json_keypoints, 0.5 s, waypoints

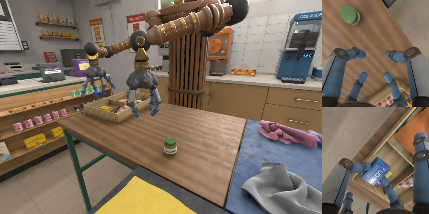R 654 -316 137, -2 0 -100, 1 100 0, 40, tips 0 -30 178, 128 0 172, 0 30 179, -121 0 176. L 776 206 147, 2 0 -100, 100 6 2, 75, tips 0 47 179, 47 0 179, 0 -47 179, -47 0 179. Base. Camera 1230 616 391, -77 -53 -36, -57 82 -2
{"right": {"points": [655.9, -315.8, 257.3, 653.7, -345.9, 137.3, 654.3, -285.7, 137.3], "thumb": [0.0, -29.9, 178.3], "index": [128.0, 0.1, 171.7], "middle": [0.1, 29.9, 178.8], "ring": [-120.6, 0.0, 175.6]}, "left": {"points": [773.6, 205.5, 267.0, 823.6, 208.6, 148.1, 728.9, 203.3, 146.0], "thumb": [0.0, 47.2, 179.0], "index": [47.3, 0.1, 179.0], "middle": [0.0, -47.3, 178.6], "ring": [-46.9, 0.0, 178.8]}, "base": [0.0, 0.0, 0.000]}

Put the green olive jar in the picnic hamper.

{"right": {"points": [611.1, -261.7, 222.0, 608.6, -284.1, 102.0, 609.2, -238.7, 102.1], "thumb": [0.0, -22.6, 175.4], "index": [128.5, 0.1, 171.4], "middle": [0.1, 18.1, 173.8], "ring": [-120.4, 0.0, 175.7]}, "left": {"points": [800.9, 348.9, 239.9, 848.1, 351.6, 120.2, 755.2, 346.3, 119.7], "thumb": [0.0, 46.8, 179.0], "index": [46.7, 0.1, 179.0], "middle": [0.0, -46.7, 178.6], "ring": [-45.9, 0.0, 178.8]}, "base": [0.1, -0.1, 0.000]}
